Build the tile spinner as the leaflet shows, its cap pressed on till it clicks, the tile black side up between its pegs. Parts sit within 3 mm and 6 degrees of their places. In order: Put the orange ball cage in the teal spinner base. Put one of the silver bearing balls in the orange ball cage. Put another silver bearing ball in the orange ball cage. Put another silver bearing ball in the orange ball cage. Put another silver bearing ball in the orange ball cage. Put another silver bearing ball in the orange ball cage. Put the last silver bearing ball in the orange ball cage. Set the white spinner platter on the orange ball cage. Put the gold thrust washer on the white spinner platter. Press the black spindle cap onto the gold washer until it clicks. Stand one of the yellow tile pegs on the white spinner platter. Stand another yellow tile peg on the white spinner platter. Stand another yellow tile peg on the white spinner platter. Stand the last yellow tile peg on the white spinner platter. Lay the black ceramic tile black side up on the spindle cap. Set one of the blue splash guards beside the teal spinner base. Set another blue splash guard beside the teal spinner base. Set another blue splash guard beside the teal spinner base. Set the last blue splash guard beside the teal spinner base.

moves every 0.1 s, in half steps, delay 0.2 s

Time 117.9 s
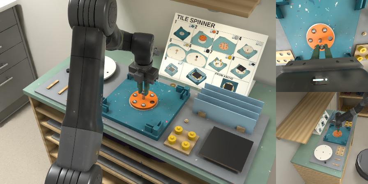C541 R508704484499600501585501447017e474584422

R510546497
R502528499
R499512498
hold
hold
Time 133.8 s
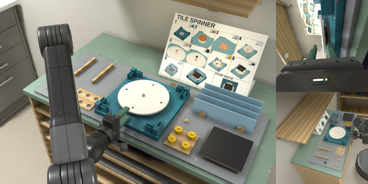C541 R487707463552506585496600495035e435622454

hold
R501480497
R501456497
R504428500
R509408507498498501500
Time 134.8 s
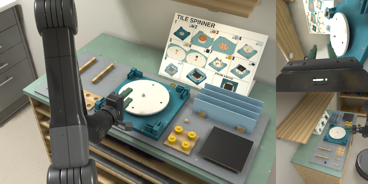C541 R493684470546513588496599487035e454580419

R542426552480482502500
R541430550480484502500
R538436545484486500500
R528452532488490500500
R517470520492494502500
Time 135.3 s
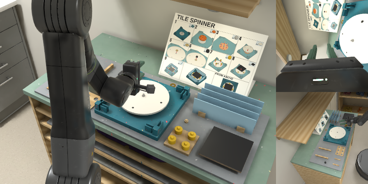C541 R504664484532529590498595470040e462567389

R508484509
hold
hold
hold
hold
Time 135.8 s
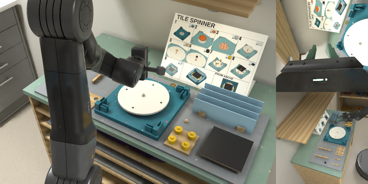C541 R507659488529533590499594466040e463566385

hold
R498500501
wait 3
R500500500499498498500
R501504506496498498500
R504512519491496496500
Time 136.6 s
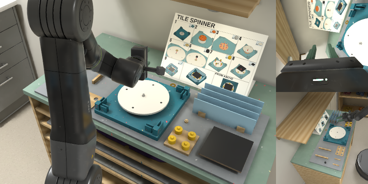C541 R507659489528533590500594465040e463566386

R506522534484494493500
R511530547478490490500
R515540556472486488500
R519548563469484486500
R523556567463480485500
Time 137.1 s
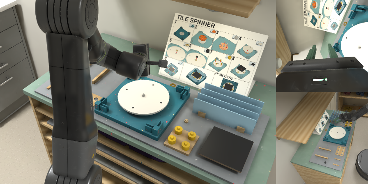C541 R509666499525546585509587451040e465569395

R526562568459476482500
R531566565457472481500
R533570560455470482500
R537570550453466483500
R538572541452464486500
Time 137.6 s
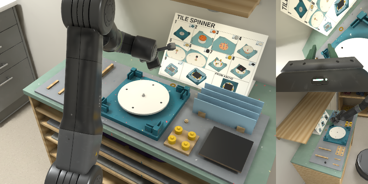C541 R517683517516572568536560428040e473580416

R541568530452464489500
R542566520453464491500
R540560509457464493500
R537554499460466495500
R535548493462468499500
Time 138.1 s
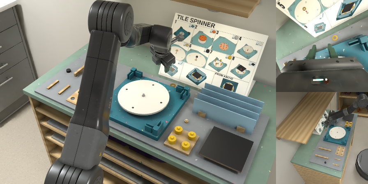C541 R527702525507593535565522427040e483599436

R532542488465472500500
R527534487470476501500
R521524485476480503500
R517518485481484504500
R514514487488488503500
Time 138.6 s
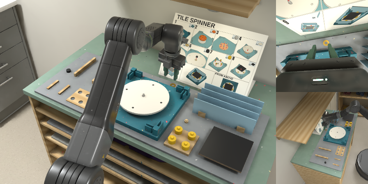C541 R535712523501600507582503442040e490615447

R507506491493492500500
R501502495
R499498498500500500500
hold
hold
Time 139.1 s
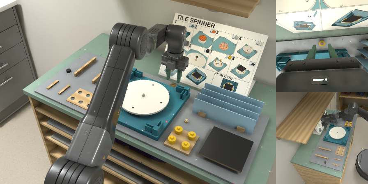C541 R537715521500600500585500448040e492619448

hold
hold
hold
R499496498
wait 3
R501508497
R501518497
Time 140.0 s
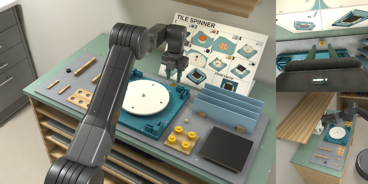C541 R537714521500600500585500447040e492619448

R501524497
R498526497
R498524497
R499518498
R501508497
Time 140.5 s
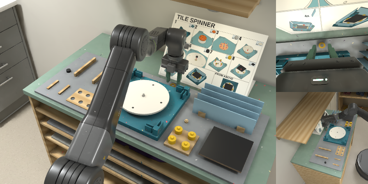C541 R537720521500600500585500447040e492622450

hold
hold
R499500498500500500460
hold
hold
hold
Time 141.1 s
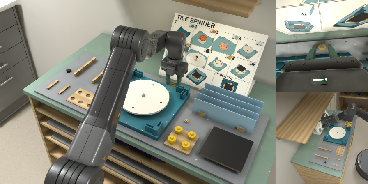C541 R537722521500600500585500447039e492623450

hold
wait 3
R499480498
R498456497
R492426491500500500500
R481412479498500501500
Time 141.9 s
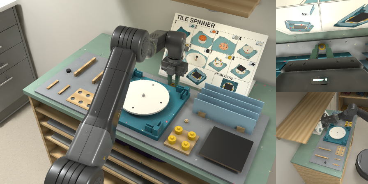C541 R537719521500600500585500447023e492620449

R458422460497500502500
R440446440495500503500
R428472429493500504500
R423488427493500504500
R422498425493500504500
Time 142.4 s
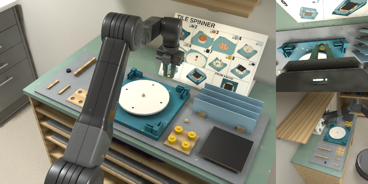C541 R527702511499600498585500447023e484602439

R422498425493500504500
R425500428493500504500
R434504435493500504500
R459514457
R483522482
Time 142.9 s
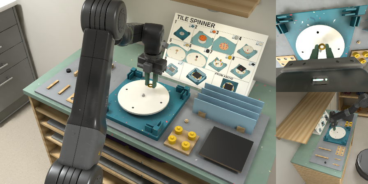C541 R507702492496600492585500447023e474589428

R495518496
hold
hold
R501498497
hold
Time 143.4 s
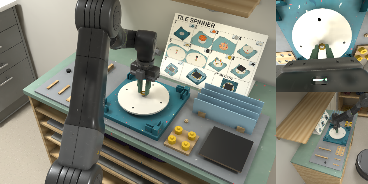C541 R503705489495599491585500447023e474589429

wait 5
R502504499
R502512499
R502514499
R501512497
R500506496
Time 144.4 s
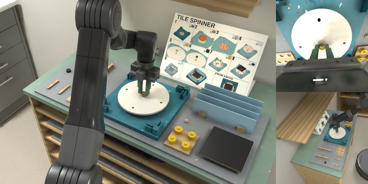C541 R503707489495599491585500447023e474590430

R498502497
R498500497
R498500497
R500500496
hold
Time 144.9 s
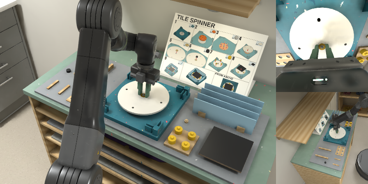C541 R503709489495599491585500447023e474591430

R500500496505500497500
R499500498510500494500
R499500498512500493500
R499500498510500494500
R501500497507500496500
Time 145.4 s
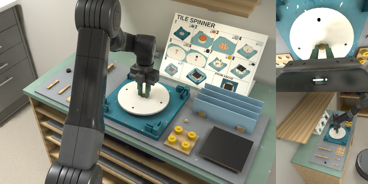C541 R503709489498600496585500447023e473589428

hold
hold
hold
hold
hold
R501500497
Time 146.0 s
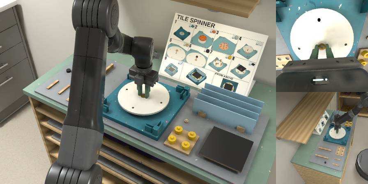C541 R503709489500600500585500447023e472588427

hold
hold
R501500497500500500515
hold
hold
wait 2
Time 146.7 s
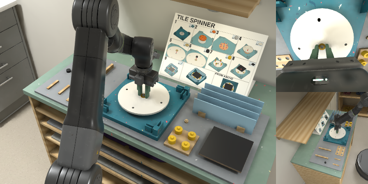C541 R503709489500600500585500447038e472588427

hold
hold
hold
R499484498
R499464498
R499434498
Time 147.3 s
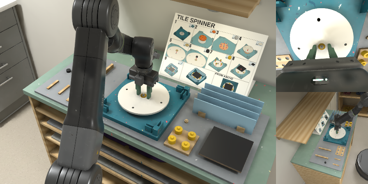C541 R503708489500600500585500447038e472587427

R501414497
R501410497
R501420497
R500440500
R499462498
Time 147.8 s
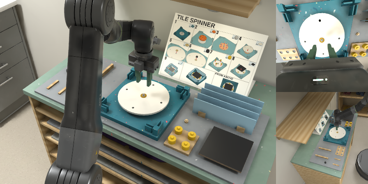C541 R503688489500600500585500447038e470580417

R499482498
hold
hold
hold
B500503500
B500511501
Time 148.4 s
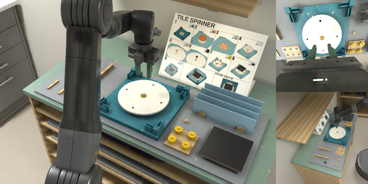C541 R503683489500600500585500447038e470579415

R499500498 B500517503
B500515502
hold
hold
hold
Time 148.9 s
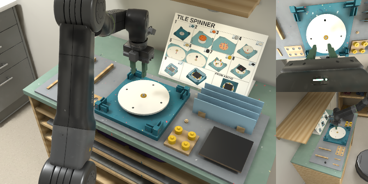C541 R497683492500600500585500448038e464579418

R492484502 B500501500
R479474512
R451488531
R426512548
R410524557
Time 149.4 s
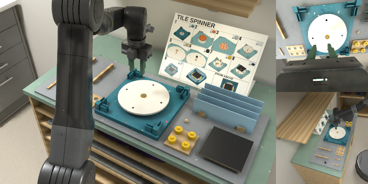C541 R495680494500600500585500448038e462579419

R407526559
R407524559
R410524559
R410526559
R410526559
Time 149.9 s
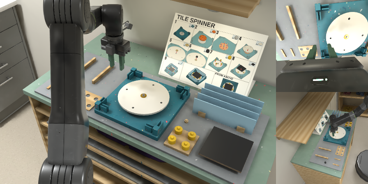C541 R471687510500600499585499448038e452587431

R409524558
R409524558
R410524559
R411524558
R411524558
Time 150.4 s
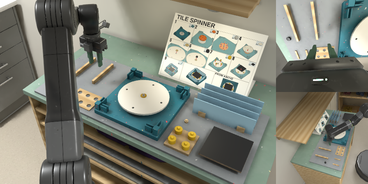C541 R446694527500600499585499448038e440599443

R409526558
R409526558
R412530556
R428546547
R446560534
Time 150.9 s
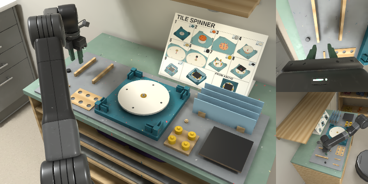C541 R422701543500600499585499448038e427620455

R472556519
R490540506
R499518498
R501504497
hold
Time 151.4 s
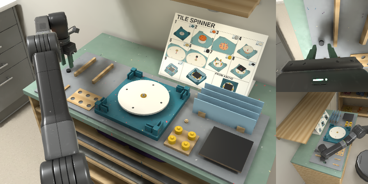C541 R412714550500600500585500448038e422633460

hold
hold
hold
R502496496
hold
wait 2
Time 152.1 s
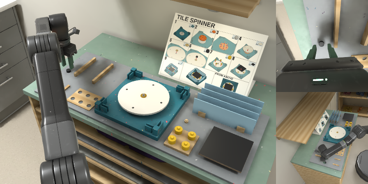C541 R412714550500600500585500448038e422633460

R501512497
R499526498
R499530498
R499524498
R501512497
hold
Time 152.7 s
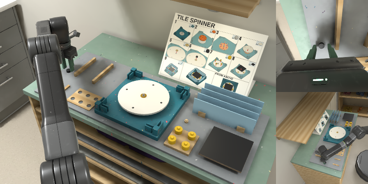C541 R412719550500600500585500448038e422636461

R501498497
R501498497500502500462
hold
hold
hold
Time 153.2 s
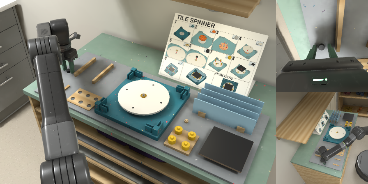C541 R412721550500600500585500447038e422636461

hold
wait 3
R501476497
R502450496
R510420490
R526406480
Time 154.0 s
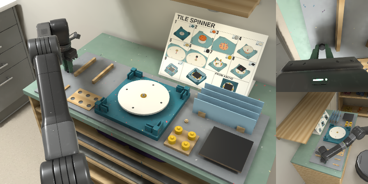C541 R412718550500600500585500447021e422634460

R551420464
R574446448
R589474439500500500500
R593490437
R595498436
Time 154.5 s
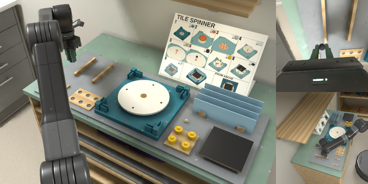C541 R424700542500600500585500447021e431612451

R594498434
R594498434
R593498437
R593498437
R595498436
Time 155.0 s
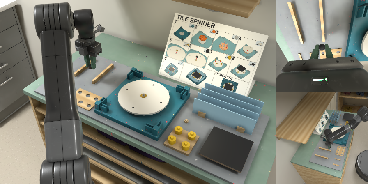C541 R449700525500600500585501447021e444597442

R595498436
R595498436
R593498437
R593498437
R594498434
